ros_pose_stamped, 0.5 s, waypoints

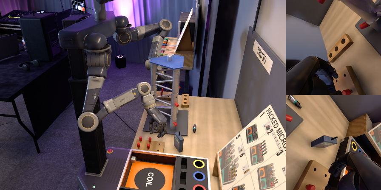R 371 -279 113, -20 -25 -95, 97 -18 -15, 27, tips 15 26 124, 24 68 125, 6 68 125, -10 40 66, -21 39 60. L 360 220 108, -19 38 -91, -97 -20 12, 27, tips 15 -26 124, 23 -68 125, 6 -68 125, -10 -40 66, -22 -40 59. Base. Camera 497 -1200 861, -17 85 -49, 98 19 -2
right_pose: {position: {x: 0.3708, y: -0.2790, z: 0.1133}, orientation: {x: 0.751, y: 0.640, z: -0.159, w: 0.033}}
right_gripper: {position: 0.0270}
right_thumb: {thumb_x: 0.0150, thumb_y: 0.0261, thumb_z: 0.1244}
right_index: {index_x: 0.0238, index_y: 0.0681, index_z: 0.1252}
right_middle: {middle_x: 0.0062, middle_y: 0.0679, middle_z: 0.1252}
right_ring: {ring_x: -0.0097, ring_y: 0.0404, ring_z: 0.0659}
right_little: {little_x: -0.0209, little_y: 0.0387, little_z: 0.0600}
left_pose: {position: {x: 0.3597, y: 0.2204, z: 0.1082}, orientation: {x: -0.747, y: 0.629, z: 0.198, w: 0.085}}
left_gripper: {position: 0.0273}
left_thumb: {thumb_x: 0.0152, thumb_y: -0.0255, thumb_z: 0.1242}
left_index: {index_x: 0.0234, index_y: -0.0677, index_z: 0.1252}
left_middle: {middle_x: 0.0065, middle_y: -0.0680, middle_z: 0.1255}
left_ring: {ring_x: -0.0097, ring_y: -0.0400, ring_z: 0.0661}
left_little: {little_x: -0.0217, little_y: -0.0395, little_z: 0.0593}
base: {forward: 0.0000, left: 0.0000, turn_left: 0.000}

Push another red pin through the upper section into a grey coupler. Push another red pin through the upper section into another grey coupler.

right_pose: {position: {x: 0.3449, y: -0.3101, z: 0.0904}, orientation: {x: 0.751, y: 0.587, z: -0.246, w: 0.175}}
right_gripper: {position: 0.0267}
right_thumb: {thumb_x: 0.0147, thumb_y: 0.0253, thumb_z: 0.1244}
right_index: {index_x: 0.0237, index_y: 0.0691, index_z: 0.1254}
right_middle: {middle_x: 0.0061, middle_y: 0.0680, middle_z: 0.1251}
right_ring: {ring_x: -0.0098, ring_y: 0.0402, ring_z: 0.0656}
right_little: {little_x: -0.0206, little_y: 0.0386, little_z: 0.0601}
left_pose: {position: {x: 0.3391, y: 0.2384, z: 0.0773}, orientation: {x: -0.749, y: 0.579, z: 0.258, w: 0.191}}
left_gripper: {position: 0.0274}
left_thumb: {thumb_x: 0.0154, thumb_y: -0.0255, thumb_z: 0.1242}
left_index: {index_x: 0.0234, index_y: -0.0669, index_z: 0.1252}
left_middle: {middle_x: 0.0065, middle_y: -0.0676, middle_z: 0.1254}
left_ring: {ring_x: -0.0098, ring_y: -0.0400, ring_z: 0.0662}
left_little: {little_x: -0.0215, little_y: -0.0395, little_z: 0.0593}
base: {forward: -0.0001, left: -0.0001, turn_left: 0.000}
